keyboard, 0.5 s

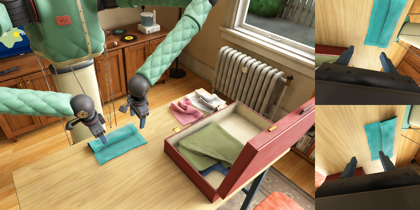R -237 731 688, 16 97 21, -56 -9 82, 63. L -87 717 778, -8 99 13, -55 -16 82, 75. Base. Camera 939, 0 63 78, 100 -1 0

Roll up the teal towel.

R> a16 f21 w5 i6 e1 l16 x7
